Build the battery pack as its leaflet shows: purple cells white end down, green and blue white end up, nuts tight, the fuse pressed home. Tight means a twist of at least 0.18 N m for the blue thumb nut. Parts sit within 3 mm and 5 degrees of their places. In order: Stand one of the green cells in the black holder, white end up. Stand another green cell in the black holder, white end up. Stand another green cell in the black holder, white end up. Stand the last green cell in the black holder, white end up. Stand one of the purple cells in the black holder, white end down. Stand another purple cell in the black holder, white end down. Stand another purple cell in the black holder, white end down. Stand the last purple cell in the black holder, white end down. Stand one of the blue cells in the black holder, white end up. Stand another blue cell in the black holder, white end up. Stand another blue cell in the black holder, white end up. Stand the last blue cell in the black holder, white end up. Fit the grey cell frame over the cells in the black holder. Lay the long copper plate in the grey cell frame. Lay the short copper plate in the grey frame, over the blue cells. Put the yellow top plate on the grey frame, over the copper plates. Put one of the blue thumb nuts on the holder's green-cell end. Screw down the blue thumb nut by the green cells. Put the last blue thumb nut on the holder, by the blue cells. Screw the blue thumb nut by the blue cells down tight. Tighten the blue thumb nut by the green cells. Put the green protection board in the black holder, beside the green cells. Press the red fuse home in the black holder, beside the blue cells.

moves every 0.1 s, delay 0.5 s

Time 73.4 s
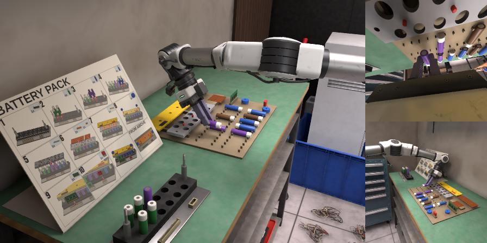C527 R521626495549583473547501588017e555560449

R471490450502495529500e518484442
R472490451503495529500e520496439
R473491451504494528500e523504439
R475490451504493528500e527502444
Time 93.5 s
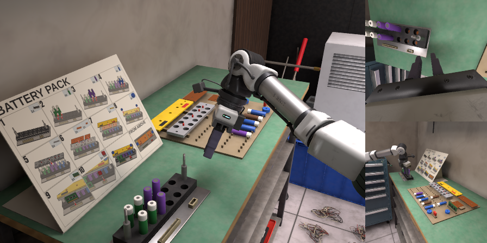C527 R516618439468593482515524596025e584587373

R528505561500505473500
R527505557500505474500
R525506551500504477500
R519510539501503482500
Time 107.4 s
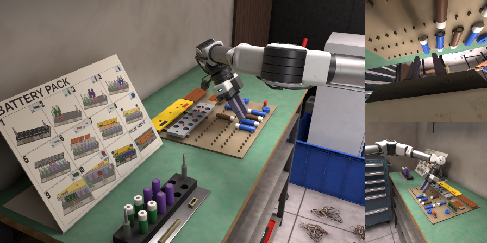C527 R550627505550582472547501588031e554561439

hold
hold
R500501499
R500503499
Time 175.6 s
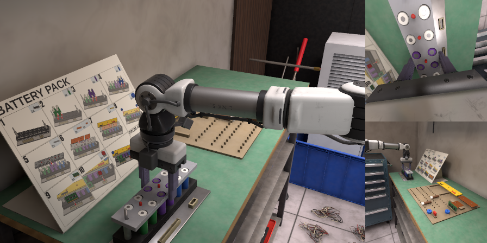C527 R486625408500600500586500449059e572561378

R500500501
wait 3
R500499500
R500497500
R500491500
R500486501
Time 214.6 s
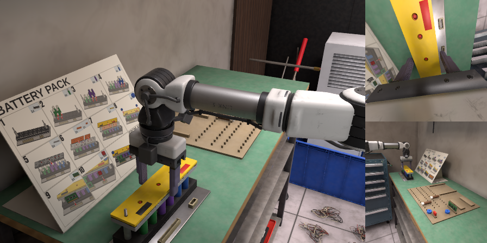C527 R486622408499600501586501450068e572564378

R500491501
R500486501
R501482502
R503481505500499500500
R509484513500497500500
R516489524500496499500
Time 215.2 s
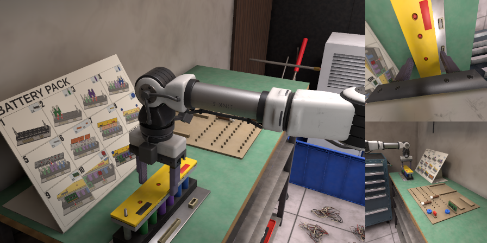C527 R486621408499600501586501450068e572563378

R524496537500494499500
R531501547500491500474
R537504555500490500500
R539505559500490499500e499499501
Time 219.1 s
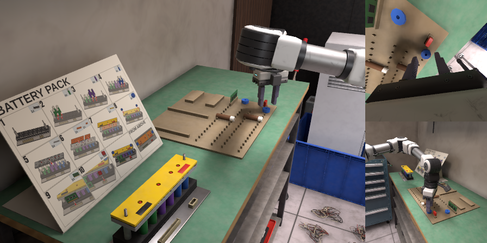C527 R575631537500600500596500530042e543555454

R500502500
hold
hold
R500500500500500500475
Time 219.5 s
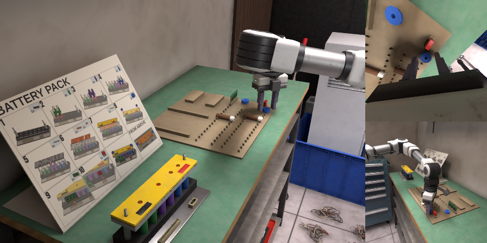C527 R576636537500600500596500529042e543558455

hold
hold
hold
hold
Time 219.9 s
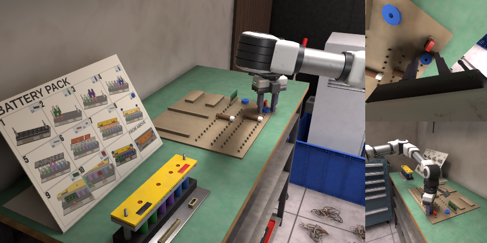C527 R576637537500600500596500530042e542558455

hold
hold
hold
R500499500
R500497500
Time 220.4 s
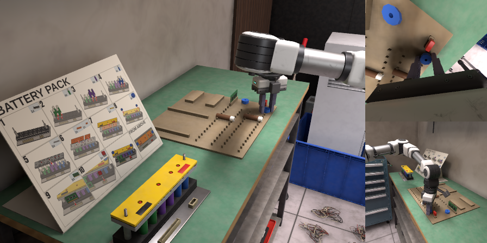C527 R576637537500600500596500529027e542558455

R500492500
R500487500
R500482499
R499479498500499500500
R495479492500494500500
R490481485500489500500
R481486473500480500500
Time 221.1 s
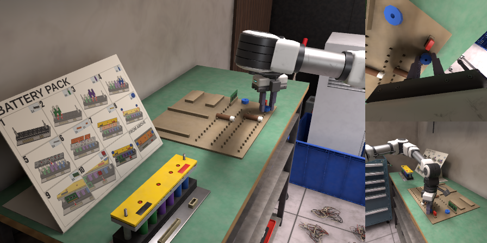C527 R576635537500600500596500530027e543558455

R473489462500472500500
R466491452500465500500
R463490446500461500500
R461491443500459499500e518491435
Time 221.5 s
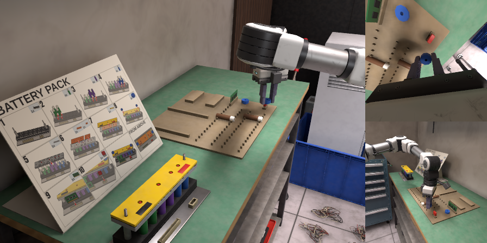C527 R574627535500600500594500535027e543553452

R460491442500458500500e522493438
R460491442500458500500
R461490442500459500500
R461491442500459500500
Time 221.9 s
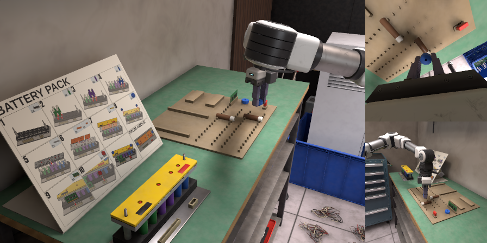C527 R562622518500600501571500570027e545548434

R461491442500458500500
R460491442500458500500
R460491442500459500500e524508468
R461492442500459500500e520513472
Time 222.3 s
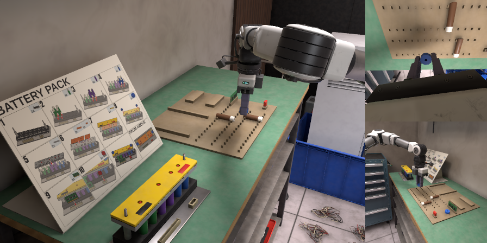C527 R546618495500600501519499598027e553545408

R461493442500458499500e519506478
R461492441500458500500e518496485
R462492441500458500500
R462492441500459500500
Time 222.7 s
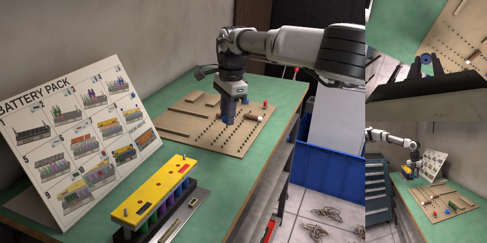C527 R530615471499600501460499592027e566541391

R462492441500459500500
R462492441500459500500
R462492441500458500500
R462493441500458500500
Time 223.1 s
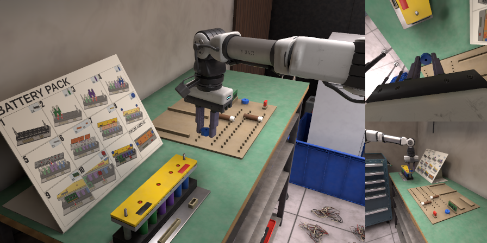C527 R513611448499600501415499553027e574544381

R462494441499459500500
R463495441499460500500
R465495444500461500500
R469498451500466500500
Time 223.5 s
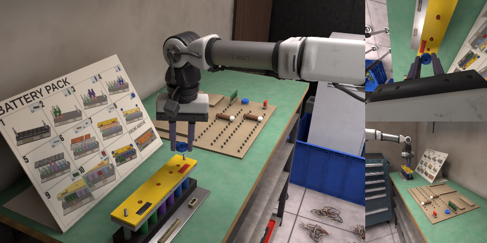C527 R497608423499600501400500496027e577542379

R475503460499473500500
R483510474499482500500
R489515485499489500500
R494517494499495500500
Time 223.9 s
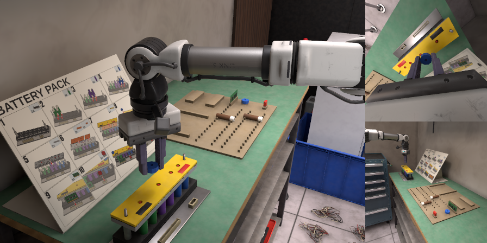C527 R482606399500600501419500441027e572544383

R498516498
R500510501
R500505501
hold
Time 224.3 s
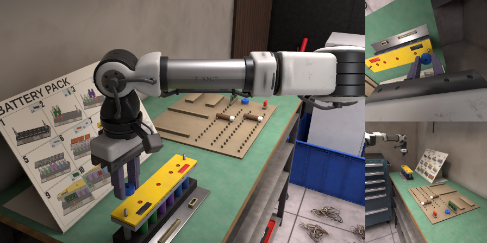C527 R473607384500600500444500417027e563549390

hold
hold
R500500500
hold
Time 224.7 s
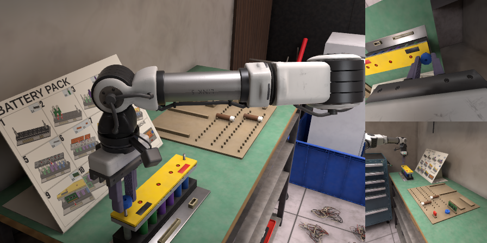C527 R472613383500600500447500415027e562553391

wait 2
R500501500
R500502501
R500503501
R500504500
R500505500
R500505500
R500505500
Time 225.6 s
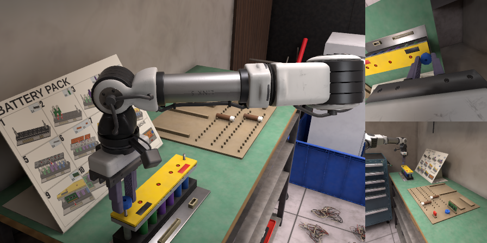C527 R472613383500600500447500415027e562553391

R500505500
R500506500
R500505500
R500504500
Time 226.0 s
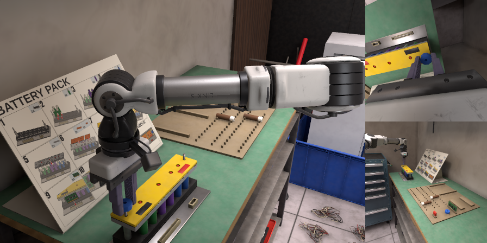C527 R472615384500600500447500415027e562554390

R500502500
hold
R500502500
hold
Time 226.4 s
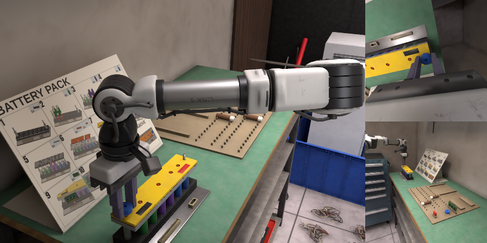C527 R471617384500600500447500415027e562555390

hold
R500502500500512501500
R500502500500525501500
R500502500500539500500
R500502499499549500500
R500502499499554500500
R500502499499555500500
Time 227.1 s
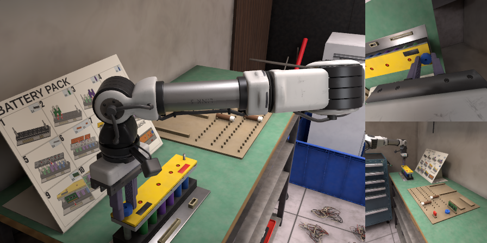C527 R472618384500600500446500416027e562555390

R500502499499555501500
R499502499499555501500
R499502499499555501500
R499502499499556501500
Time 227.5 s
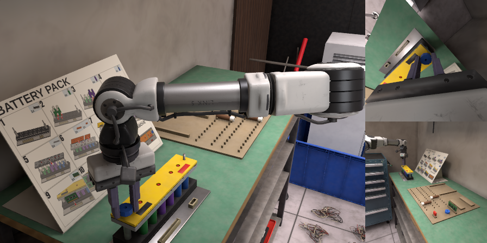C527 R472618384500600500408500460027e562556390

R499502499500556501500
R499502499500555500500
R499502500499555501500
R499502500500555501500
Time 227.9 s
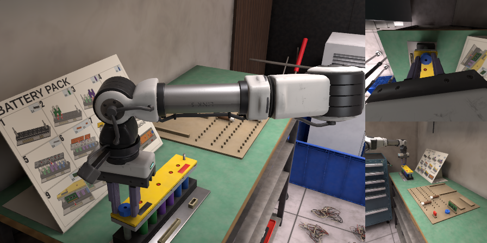C527 R472618384500600500406500535027e562557389

R499503500500555500500
R499503500500555500500
R499503500500556501500
R499503500500556501500
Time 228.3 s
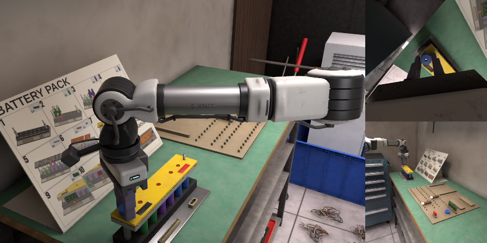C527 R472618384501600500458500591027e562558389

R499503500499555500500
R499503500499555500500
R499503501499555500500
R499503501500555500500
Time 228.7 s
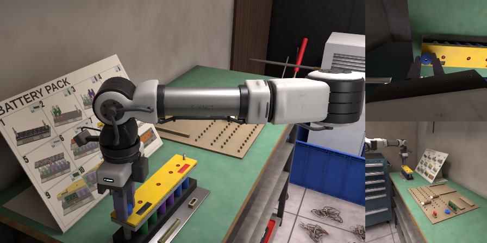C527 R472618383500600500534499594027e562559389

R499503501500555500500
R500503501500556501500
R500503501500556501500
R500503501500555500500
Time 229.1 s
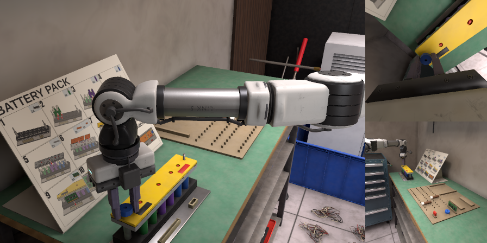C527 R472618383501600500590499543027e562560389

R500502501500555500500
R500502501500554500500
R500503500499546500500
R501503500499535500500
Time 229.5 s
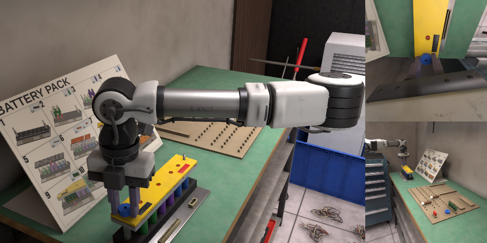C527 R472618383500600500595500468027e562561389

R501502500500520500500
hold
hold
hold
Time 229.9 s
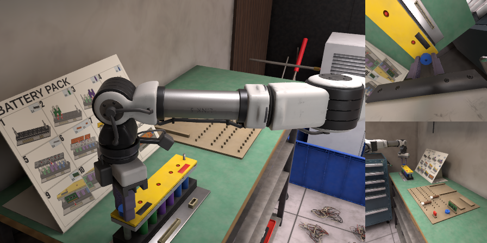C527 R471618383500600500547500412027e562561389

R500500500500500500500
hold
hold
hold
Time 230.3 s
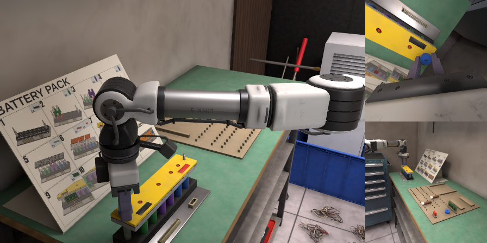C527 R471618384500600500524500403027e562562388

R500500500500500500510
R500500500500500500509
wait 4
R500500500500496500500
R500502500500485499500
R501502500500471499500
R500502500500457500500
R500500499500447500500
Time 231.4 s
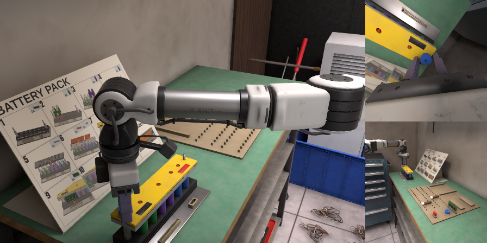C527 R471618383500600500524500403036e562562388

R500500500501444500500
R500500501501444500500
R500500500501444500500
R500500500500444500500
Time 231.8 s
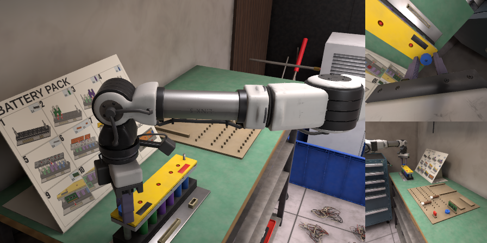C527 R471618384500600500544500410036e562562389

R500500500500443500500
R500500500500443500500
R500500500501444500500
R500500500501444500500
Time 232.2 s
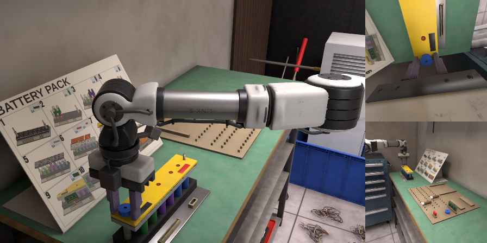C527 R472618384500600500594500466036e562561389

R500500500501444500500
R500500500500444500500
R500500500500444500500
R500500500501444500500
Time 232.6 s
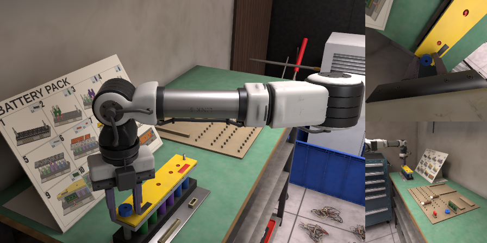C527 R471618384500600500590500544036e562561389

R500500500501443500500
R499500500501443500500
R499500500500444500500
R500500500500444500500
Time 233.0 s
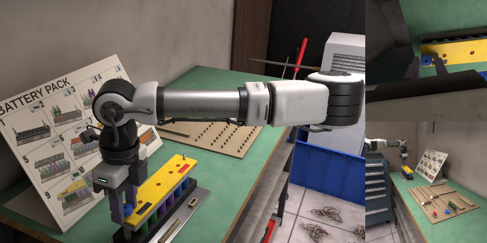C527 R471618384500600500531500595036e562560389

R500500500500444500500
R500500500501444500500
R500500500501444500500
R500500500501444499500
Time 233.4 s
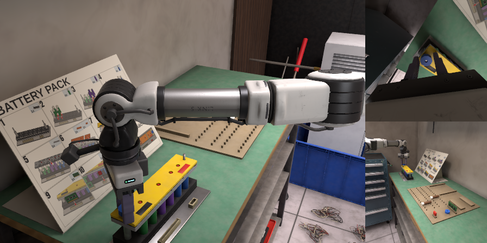C527 R471618384500600501453499588036e562559389

R500500500501444499500
R500499500500444500500
R500499499500443500500
R500500500500447500500
